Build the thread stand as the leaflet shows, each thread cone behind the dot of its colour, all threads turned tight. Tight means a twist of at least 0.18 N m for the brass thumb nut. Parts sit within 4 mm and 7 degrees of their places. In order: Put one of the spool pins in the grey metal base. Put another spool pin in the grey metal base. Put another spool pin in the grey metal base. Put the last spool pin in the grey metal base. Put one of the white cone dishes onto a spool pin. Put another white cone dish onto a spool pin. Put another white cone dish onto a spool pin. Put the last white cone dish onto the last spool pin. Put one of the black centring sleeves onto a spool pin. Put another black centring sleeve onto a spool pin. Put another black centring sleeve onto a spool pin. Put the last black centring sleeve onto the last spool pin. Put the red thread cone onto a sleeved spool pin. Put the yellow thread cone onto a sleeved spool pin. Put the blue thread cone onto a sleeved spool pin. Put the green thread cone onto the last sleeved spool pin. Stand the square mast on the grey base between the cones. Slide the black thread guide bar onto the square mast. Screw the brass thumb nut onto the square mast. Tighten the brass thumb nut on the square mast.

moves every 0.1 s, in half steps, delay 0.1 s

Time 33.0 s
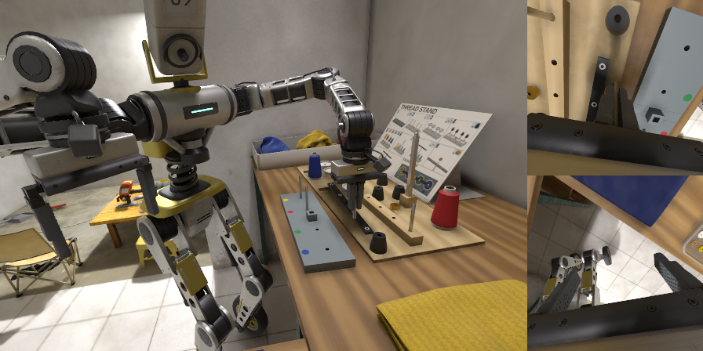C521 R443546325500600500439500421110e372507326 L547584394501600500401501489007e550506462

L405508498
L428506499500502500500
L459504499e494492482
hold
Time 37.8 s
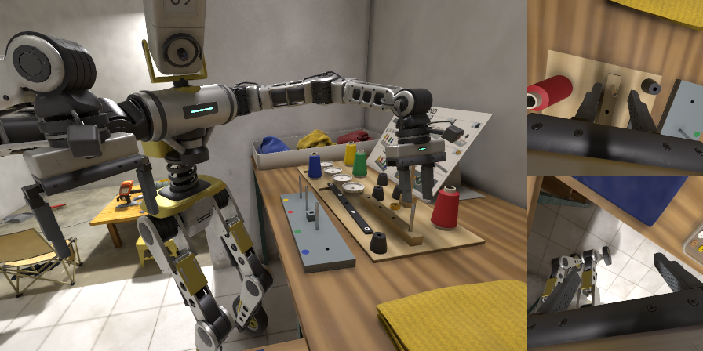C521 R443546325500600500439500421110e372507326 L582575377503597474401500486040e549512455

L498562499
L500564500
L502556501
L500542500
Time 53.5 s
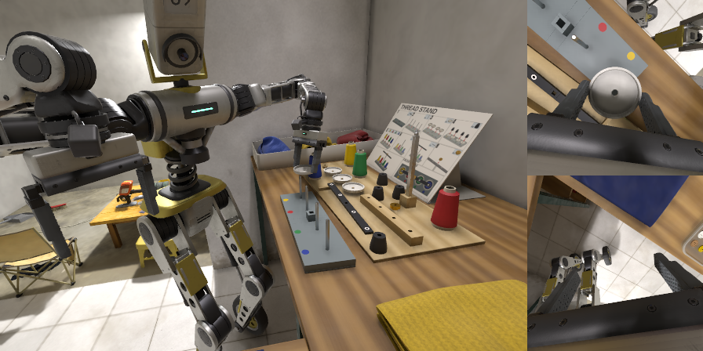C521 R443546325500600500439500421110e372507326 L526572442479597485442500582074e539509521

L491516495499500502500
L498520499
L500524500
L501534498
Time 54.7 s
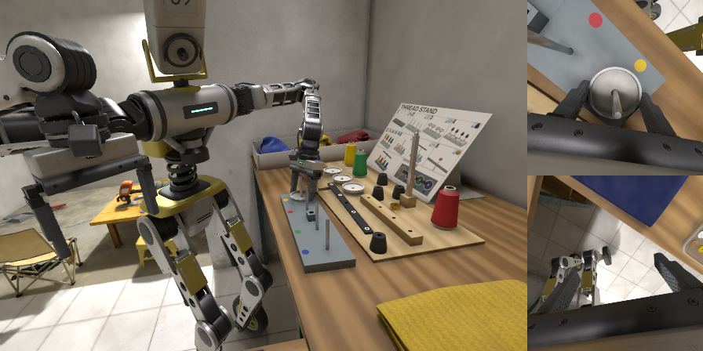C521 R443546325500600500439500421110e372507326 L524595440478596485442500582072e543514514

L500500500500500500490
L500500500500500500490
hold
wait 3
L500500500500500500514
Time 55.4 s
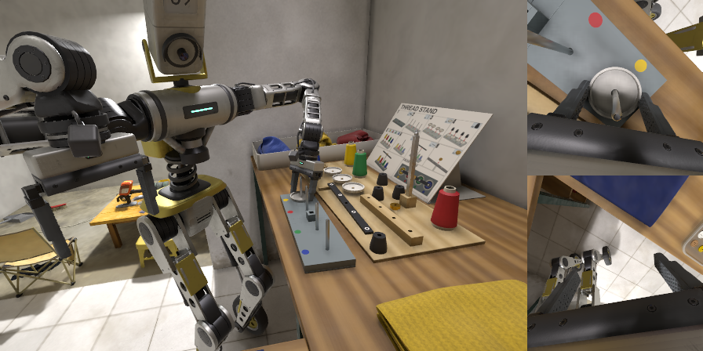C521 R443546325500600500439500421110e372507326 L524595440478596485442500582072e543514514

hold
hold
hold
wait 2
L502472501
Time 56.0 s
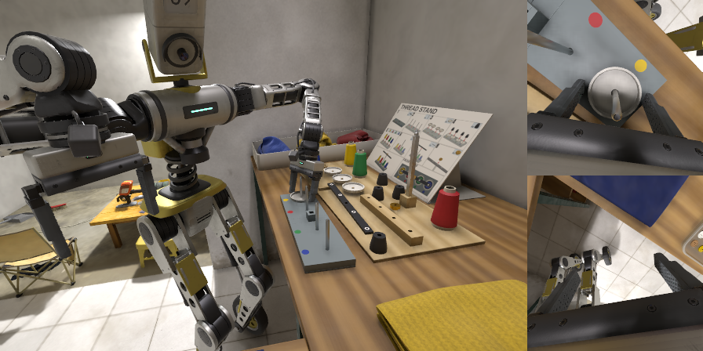C521 R443546325500600500439500421110e372507326 L524595440478596485442500582086e543514514

L503444505
L511426517501498498500
L523422532503496497500
L538430551504494495500
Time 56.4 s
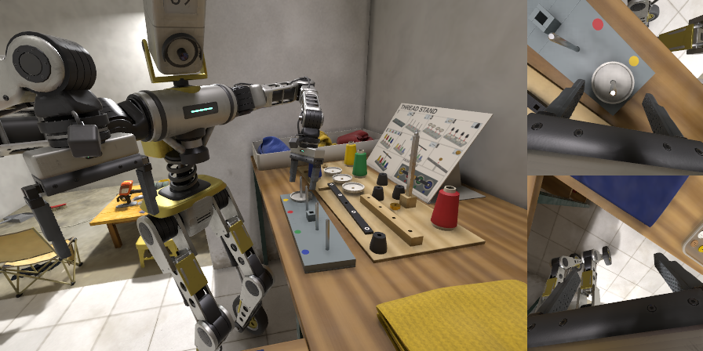C521 R443546325500600500439500421110e372507326 L526581444480597485441500581086e538512522

L550442568505492494506
L556452579507490495500
L558456580507490495500
L559456579505490494500
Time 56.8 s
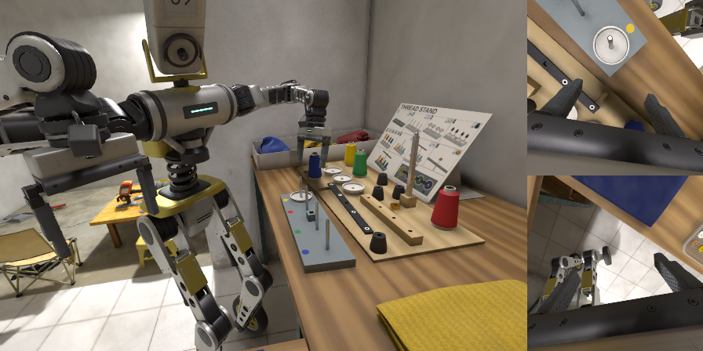C521 R443546325500600500439500421110e372507326 L538570460485598488436500577092e525516536

L558456580505490494500e456526531
L560458581508490494500e465526523
L561464583508490494500
L563488584509488492500
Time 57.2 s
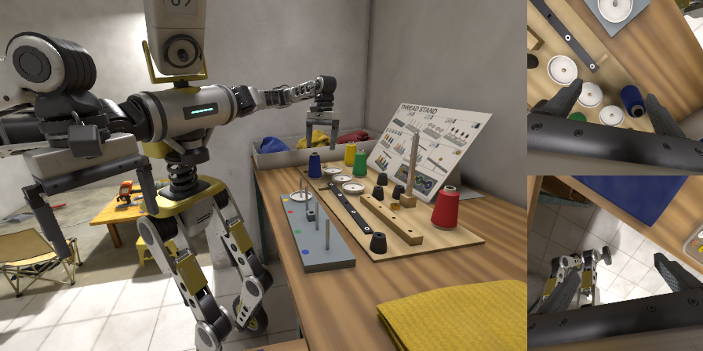C521 R443546325500600500439500421110e372507326 L550561477490599490430500572092e517521541

L560518581509488492500
L550552568509488492500
L539580553508488494500e479512509
L531596541508490494500e484512507
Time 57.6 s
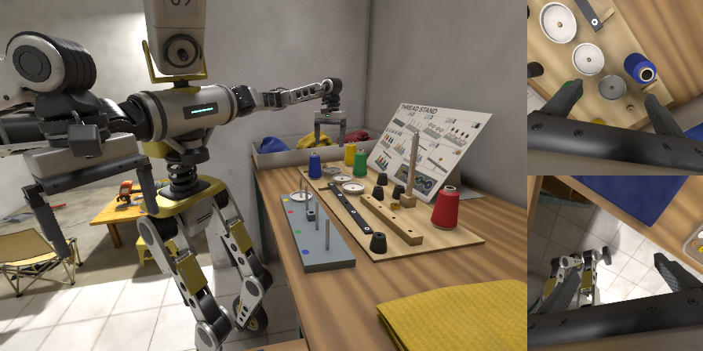C521 R443546325500600500439500421110e372507326 L561570491495600496424499565092e512523544

L525596532506490492500
L518584525507492495500
L513564519505494497500
L508534509503496497500
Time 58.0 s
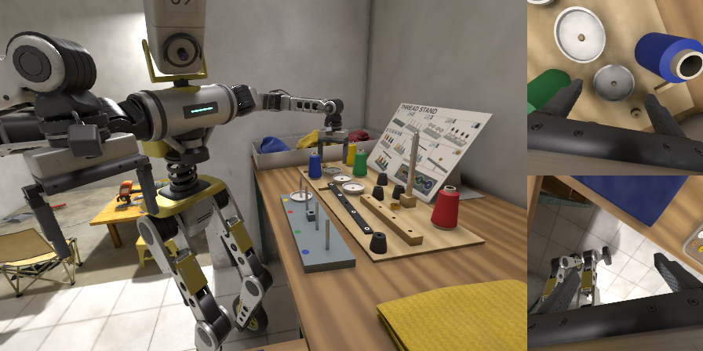C521 R443546325500600500439500421110e372507326 L565588497499600500420499561092e512523544

hold
L500500500
hold
L500502500
L500518500
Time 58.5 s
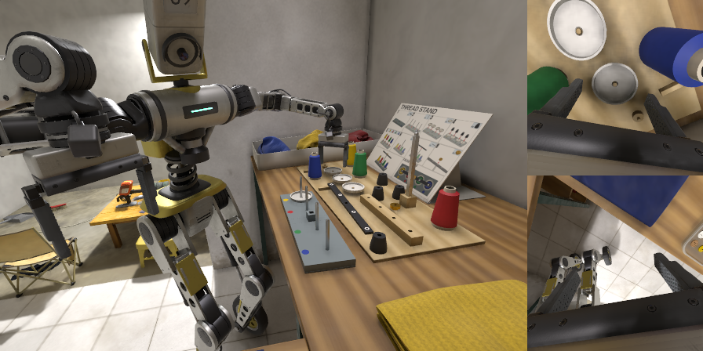C521 R443546325500600500439500421110e372507326 L565590498500600500420500560092e512523544

L500534500
L500536500
L501526498
L500514500
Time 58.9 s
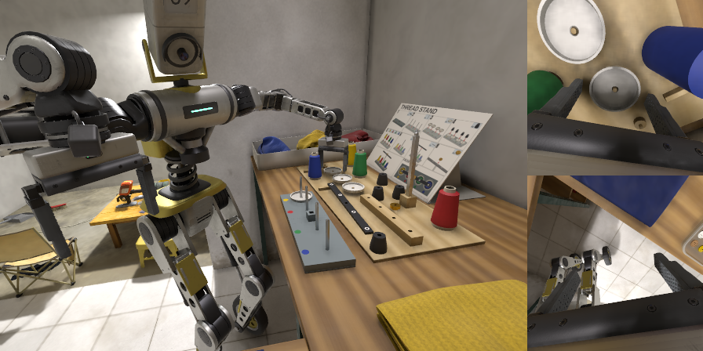C521 R443546325500600500439500421110e372507326 L565596498499600500420499560092e514522543

hold
hold
L500500500500502500460
L500500500500502500460
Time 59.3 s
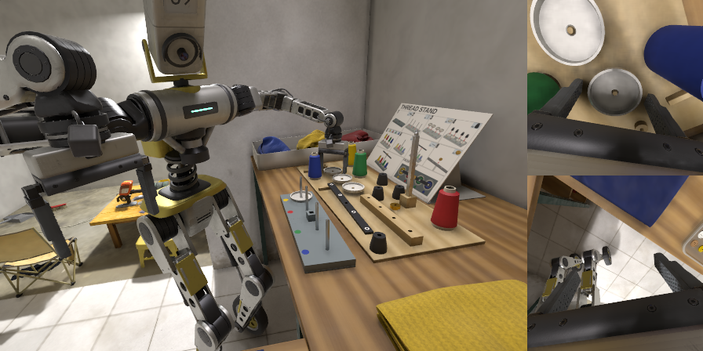C521 R443546325500600500439500421110e372507326 L565597498500600500420500560092e514522543

L500500500500500500460
L500500500500500500490
L500500500500500500490
L500500500500500500490
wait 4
L501472498
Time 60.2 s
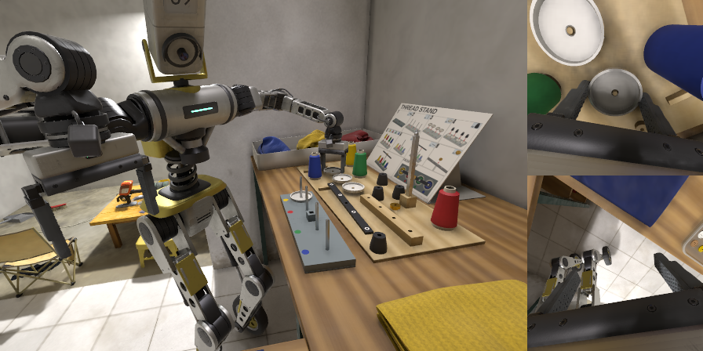C521 R443546325500600500439500421110e372507326 L565597498500600500420500560074e514522543

L501442493
L499426476
L499426455500500500500
L499442426
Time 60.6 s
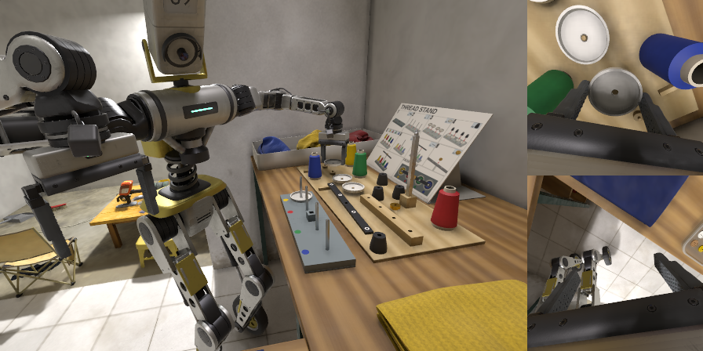C521 R443546325500600500439500421110e372507326 L565583493500600500420500560074e514521543

L499462405500502500500
L497474395
L494478393500502500500
L482482394
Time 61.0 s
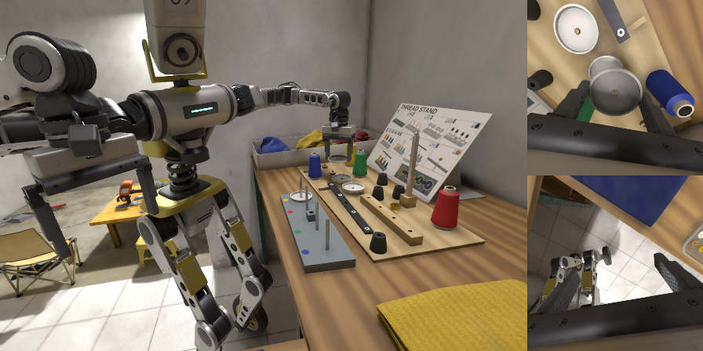C521 R443546325500600500439500421110e372507326 L565576471500600501421500561074e528515533

L473484396497502500500
L457488401499504502500e550468438
L448490407e547466432
L436492415e540474434
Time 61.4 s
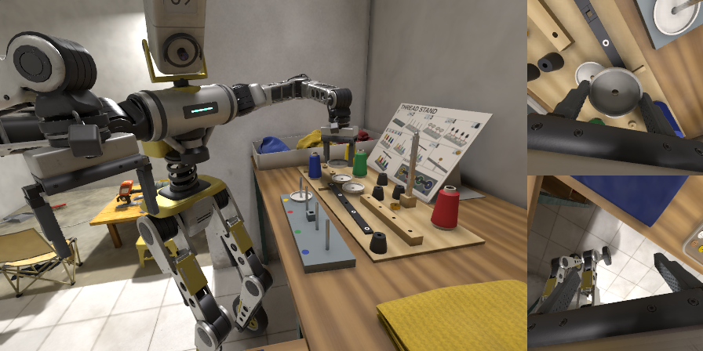C521 R443546325500600500439500421110e372507326 L556573450500600501422499563074e540508519

L425496421498502499500e534480435
L421500426e531478435
L422500432499502502500e528476427
L431500442
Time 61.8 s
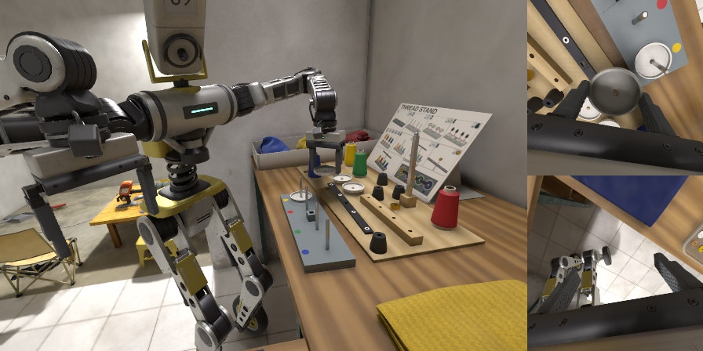C521 R443546325500600500439500421110e372507326 L540573434500600500423500564074e547503504

L446500455
L471500476
L491500492
hold
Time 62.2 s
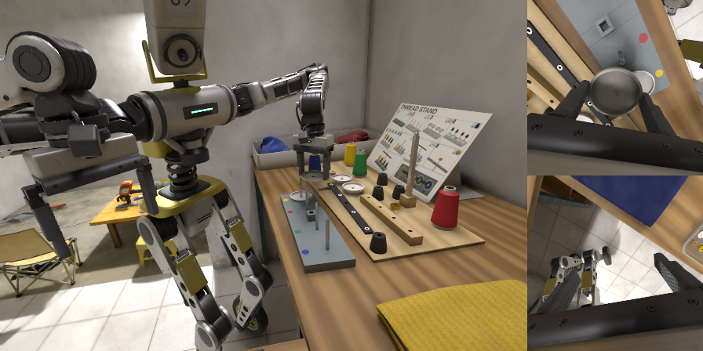C521 R443546325500600500439500421110e372507326 L532573427500600500423500564074e549501496

hold
L486500483
L473500467
L468502463
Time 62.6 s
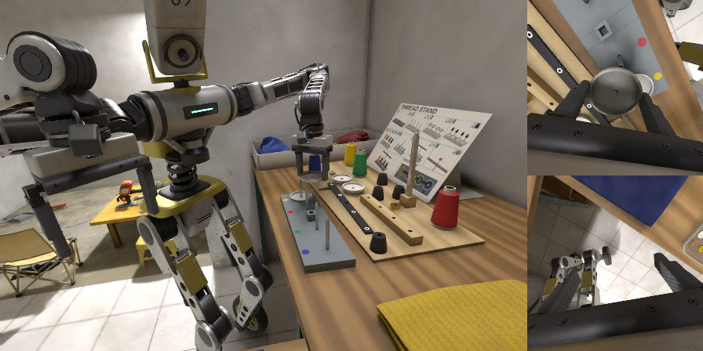C521 R443546325500600500439500421110e372507326 L530573424500600500423500564074e550501491

L472504468500502500500
L484510481
L495514493
L500520500
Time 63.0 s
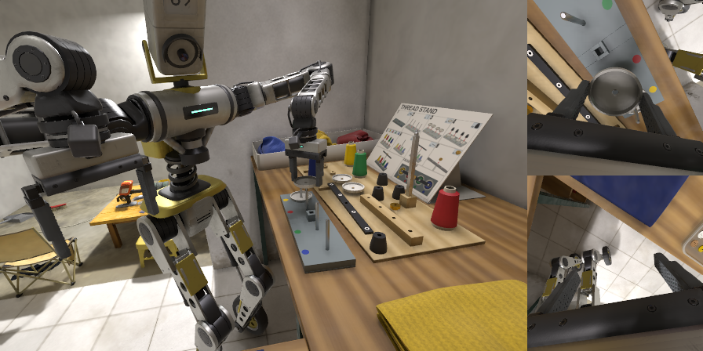C521 R443546325500600500439500421110e372507326 L526575420500600500424500565074e551501485

L500524500
L501534498
L501546498
L500560500e504522485
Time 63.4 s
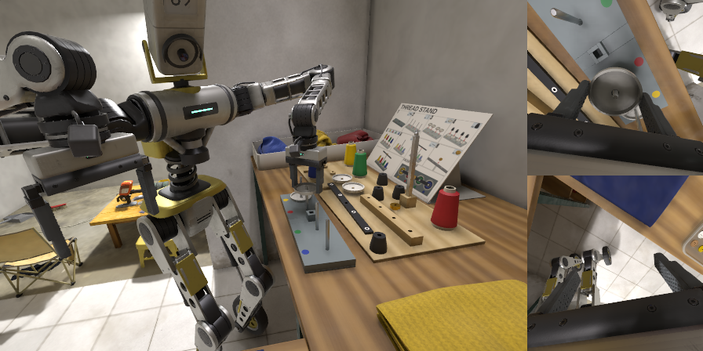C521 R443546325500600500439500421110e372507326 L526582420500600500424500565074e552505483

L500568500
L500562500
L500548500
L500526500
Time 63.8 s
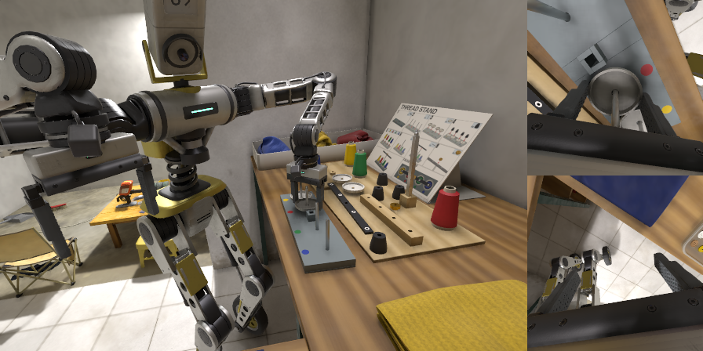C521 R443546325500600500439500421110e372507326 L526595419500600500424500565074e552511480

hold
hold
hold
L500500500500500500513
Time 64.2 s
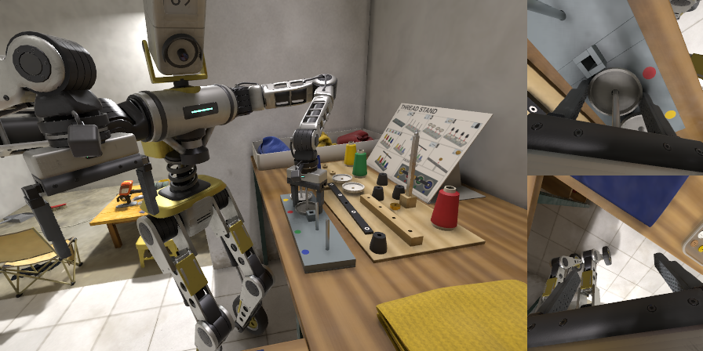C521 R443546325500600500439500421110e372507326 L526596420500600500424500565074e552511480

hold
hold
hold
hold
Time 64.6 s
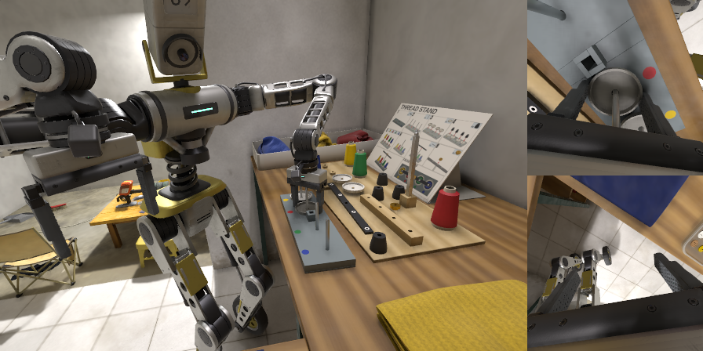C521 R443546325500600500439500421110e372507326 L526596420500600500424500565086e552511480

hold
hold
hold
L503474503
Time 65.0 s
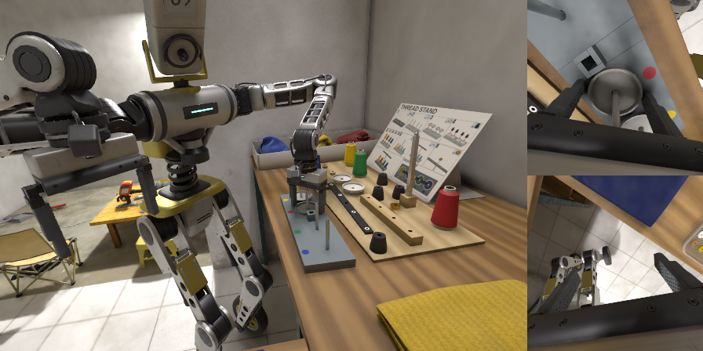C521 R443546325500600500439500421110e372507326 L526596420500600500424500565087e552511480

L510450506
L539452519500498500500
L567468533
L587486542500498500500e489492566
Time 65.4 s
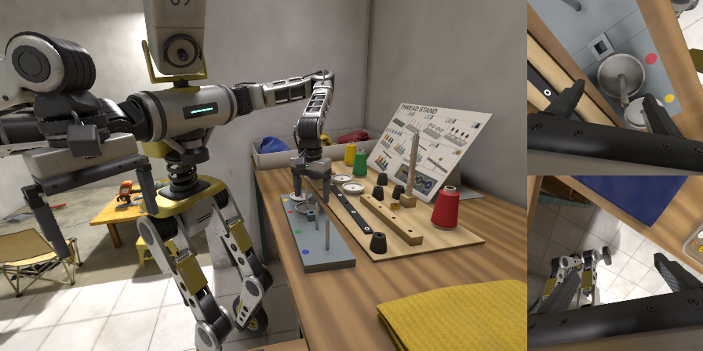C521 R443546325500600500439500421110e372507326 L534587423500600500423500564087e551507489

L595496546500498500506e487496562
L593500554500498500500
L586502565501498498500
L575504576501498498500
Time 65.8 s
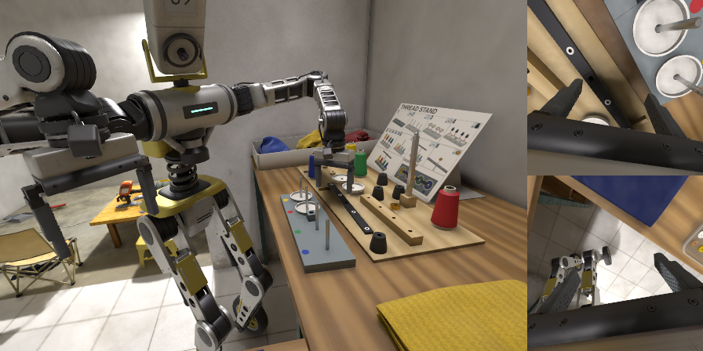C521 R443546325500600500439500421110e372507326 L553587435500600500422500563093e548508503

L563504584500498500500
L549506594500498500500
L537506599501498498500
L529508603501498498500
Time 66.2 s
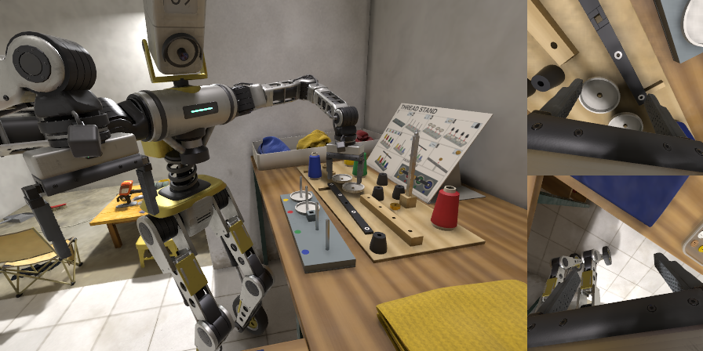C521 R443546325500600500439500421110e372507326 L564588455500600500421500562093e540512519

L522508602
L516506587500498500500
L513504566
L509502536
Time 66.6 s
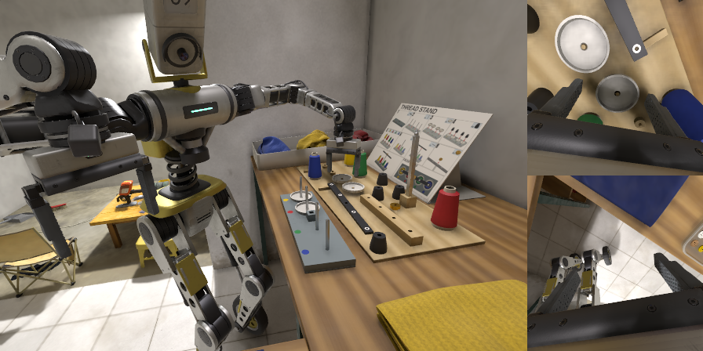C521 R443546325500600500439500421110e372507326 L568589473500600499421500561093e530515531

L502502513
hold
hold
L500518500
L500536500502498501500
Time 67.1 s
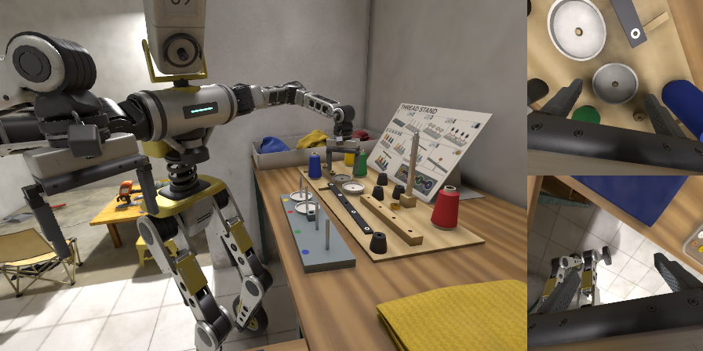C521 R443546325500600500439500421110e372507326 L569590475500600500421500561093e529515532

L500538500
L500528497
L500514500
hold
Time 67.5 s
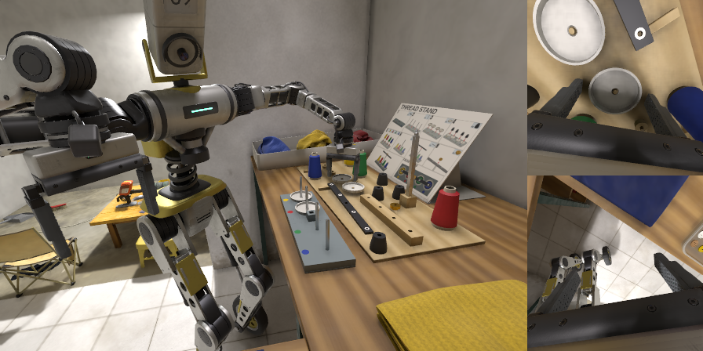C521 R443546325500600500439500421110e372507326 L569597475499600500420499560093e531516530

L500500500
L500500500498500499460
L500500500500500500460
L500500500500500500460
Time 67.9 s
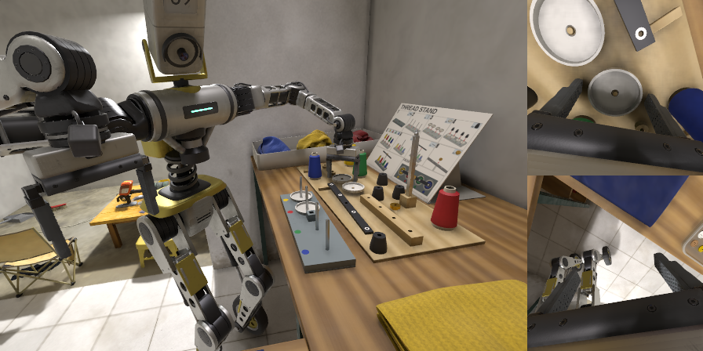C521 R443546325500600500439500421110e372507326 L569597475500600500420500560076e531516530

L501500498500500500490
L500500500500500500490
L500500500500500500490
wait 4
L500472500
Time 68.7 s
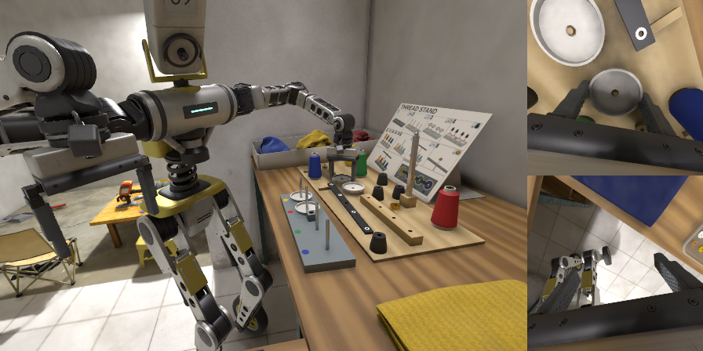C521 R443546325500600500439500421110e372507326 L569597475500600500420500560074e531516530

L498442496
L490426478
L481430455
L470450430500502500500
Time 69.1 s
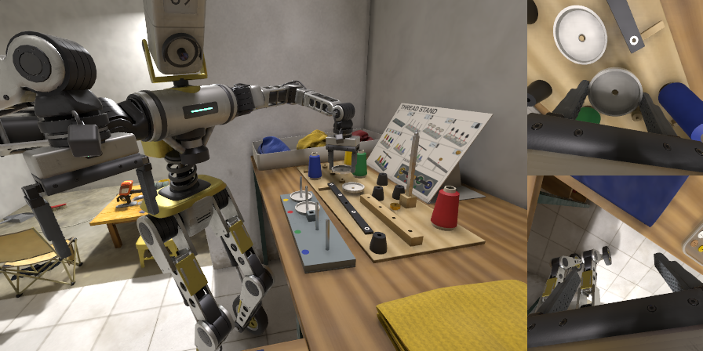C521 R443546325500600500439500421110e372507326 L567583470500600500420500560075e530515531

L460470411
L456484403500502500500
L456488403500502500500e549472429
L456490403500502500500e549474421
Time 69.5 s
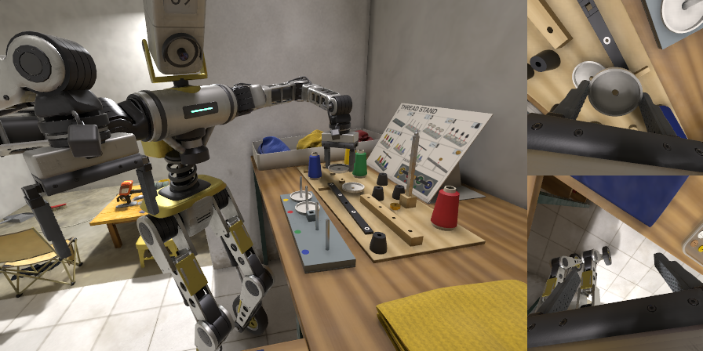C521 R443546325500600500439500421110e372507326 L557579450500600501421500561074e540510519

L457488401500502500500e544474417
L455492402
L456490403499502502500
L456488403
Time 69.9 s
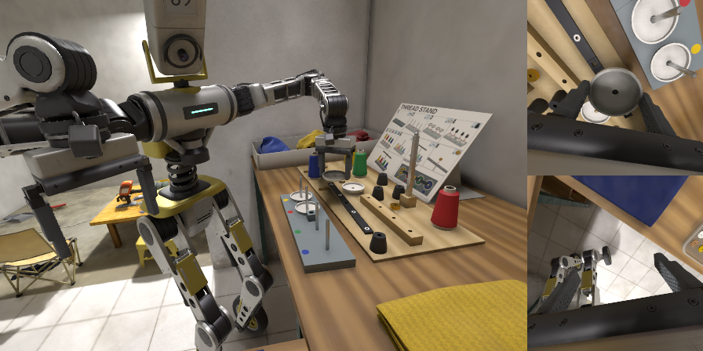C521 R443546325500600500439500421110e372507326 L548576429500600501422499562074e549506499

L456488403498502499500
L456488403498504499500
L458490404e504486399
L463492419
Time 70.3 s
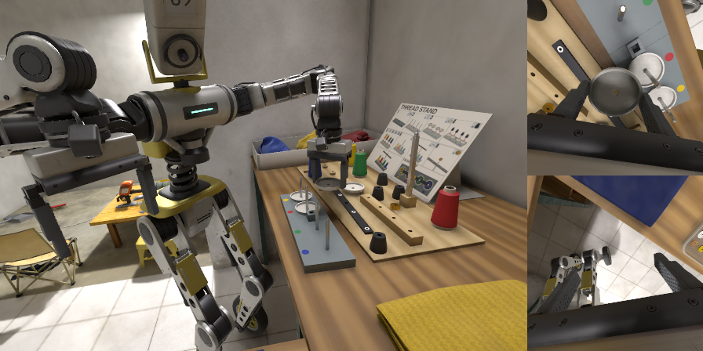C521 R443546325500600500439500421110e372507326 L539574409500600501423500564074e552503477

L472492440
L486496467
L496498489
hold
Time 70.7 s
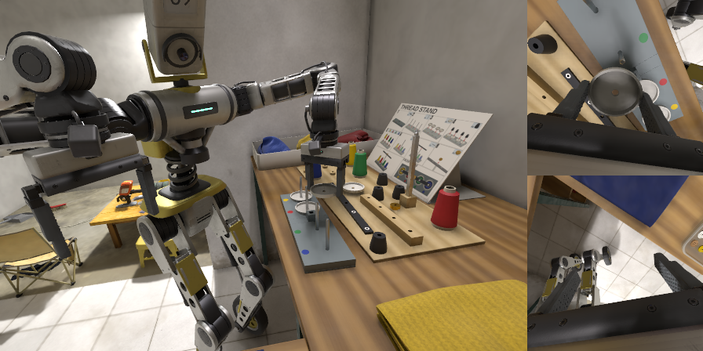C521 R443546325500600500439500421110e372507326 L535573400500600500423500564074e551503469

hold
L500500500
L497500497
L487500484
L476500469
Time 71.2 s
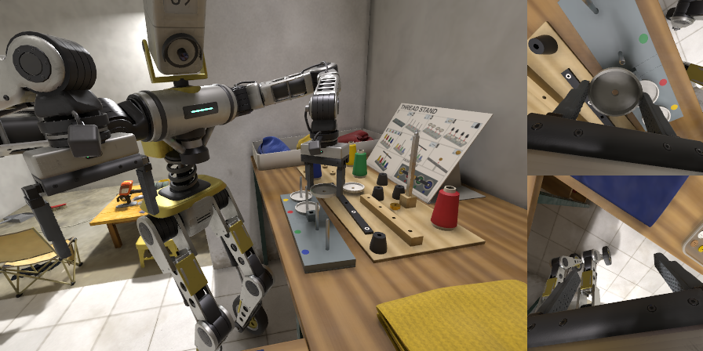C521 R443546325500600500439500421110e372507326 L534573400500600500423500564074e551503467

L468502463502502501500
L470504467
L483510480
L495516493
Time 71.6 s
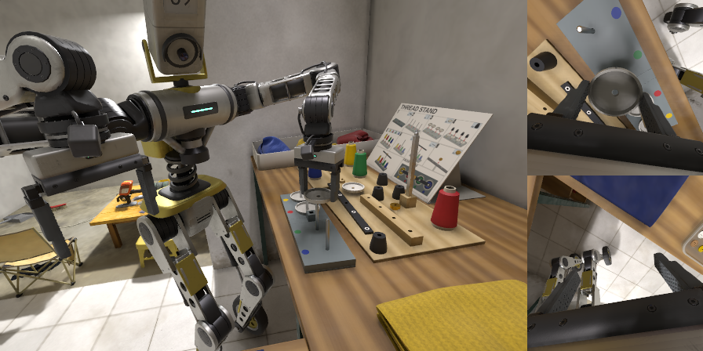C521 R443546325500600500439500421110e372507326 L528574393500600501424499565074e549503459

L500520500
L500524500
L500536500
L500548500
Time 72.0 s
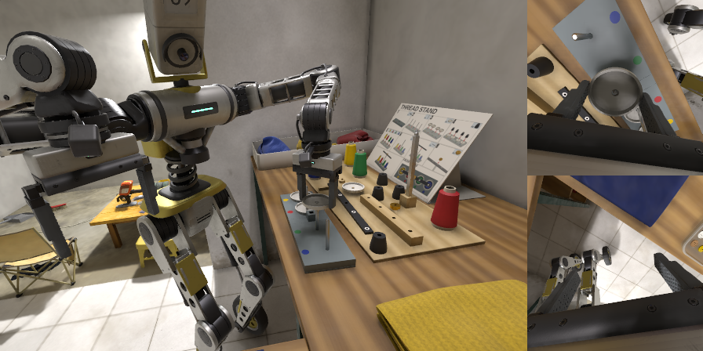C521 R443546325500600500439500421110e372507326 L528578392500600501424499564074e549506458

L500560500
L500568500e499530489
L500562500e498526487
L500548500
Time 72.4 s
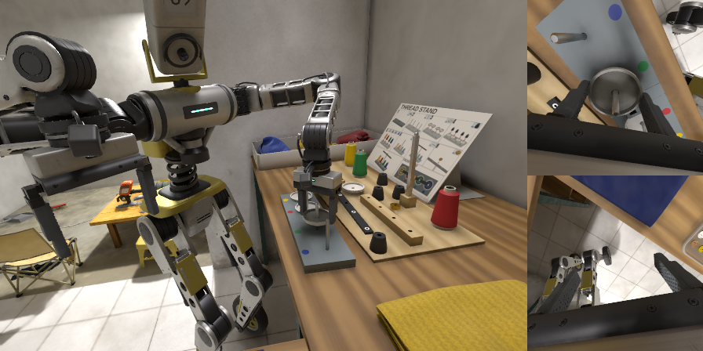C521 R443546325500600500439500421110e372507326 L528592392500600501424499564074e549512456

L500526500
hold
hold
L500502500500500500513
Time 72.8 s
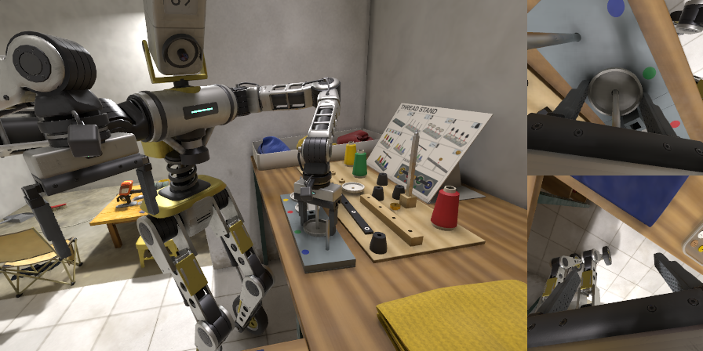C521 R443546325500600500439500421110e372507326 L528596392500600501424499564074e549514455

hold
hold
hold
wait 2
L500470500
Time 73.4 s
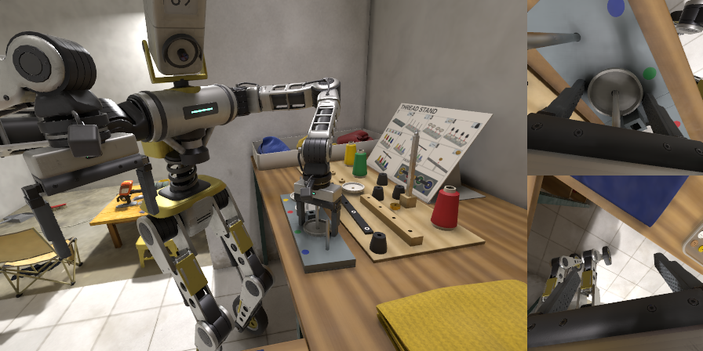C521 R443546325500600500439500421110e372507326 L528597392500600501424499564087e549514455

L502440501
L505418504
L510412513500498500500
L523420532
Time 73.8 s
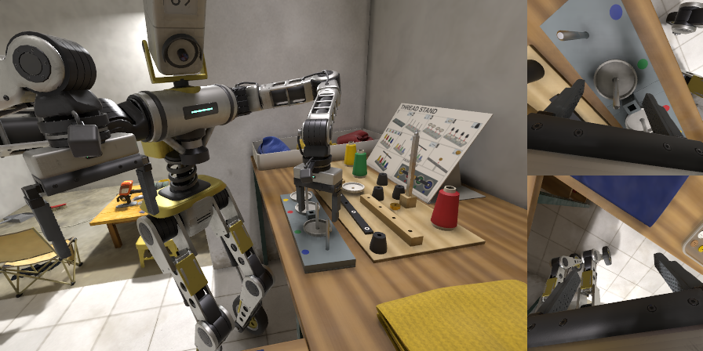C521 R443546325500600500439500421110e372507326 L529581393500600500423500564087e550506460

L539440553
L553474573502498501500
L561504583500498500506e506500592
L563522587500498500500e501506592
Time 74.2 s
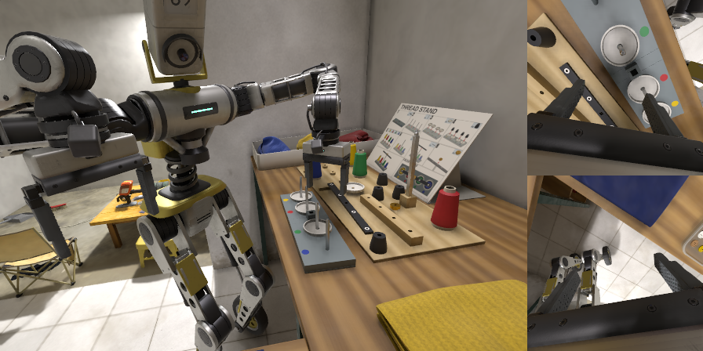C521 R443546325500600500439500421110e372507326 L540574408500600500422500563089e552503477

L563528587
L561532586
L561532586500498500500
L563532587
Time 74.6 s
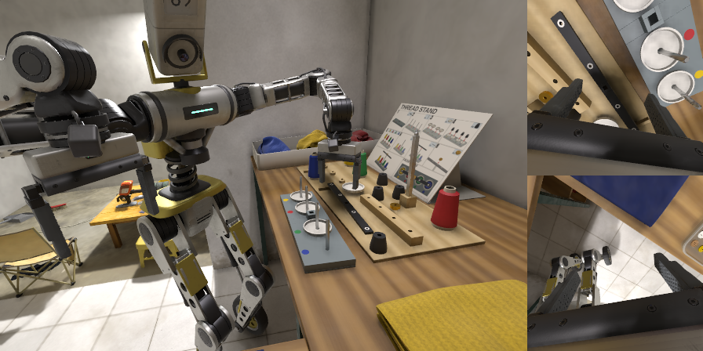C521 R443546325500600500439500421110e372507326 L553580426499600500422500562093e550507496

L563530587501498498500
L561532586503498500500
L561530583e478510554
L553526571500498500500e481506541
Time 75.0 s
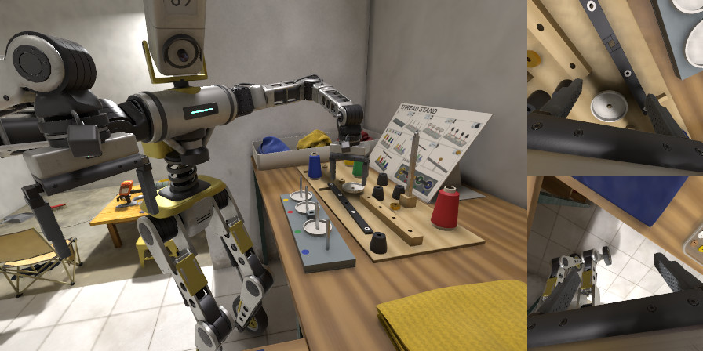C521 R443546325500600500439500421110e372507326 L566587444499600500421499561093e545511510

L540520555
L521512531
hold
hold
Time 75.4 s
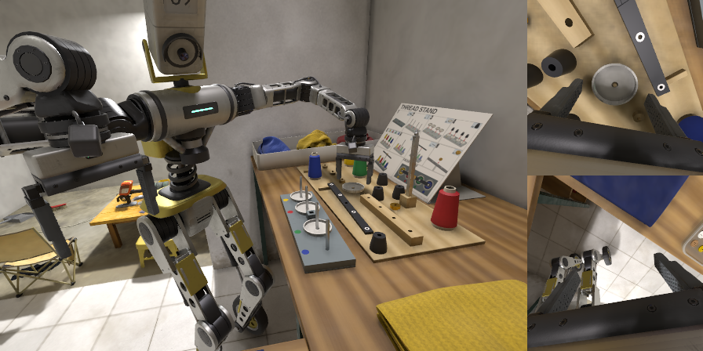C521 R443546325500600500439500421110e372507326 L572590452499600500421499561093e543512514

hold
hold
L501518498
L501536498501498498500
L502538501
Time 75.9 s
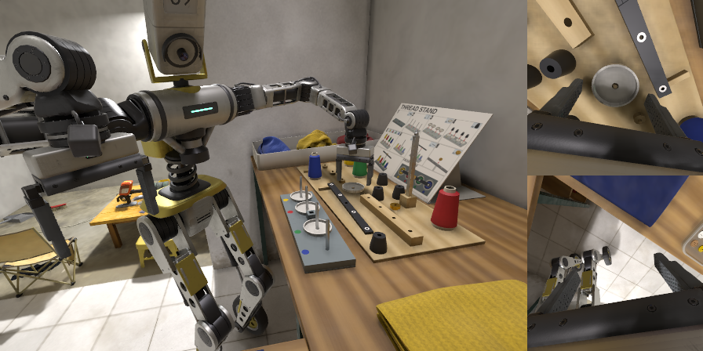C521 R443546325500600500439500421110e372507326 L572593452500600501420500560093e544513513

L499528502
hold
L500504500
hold
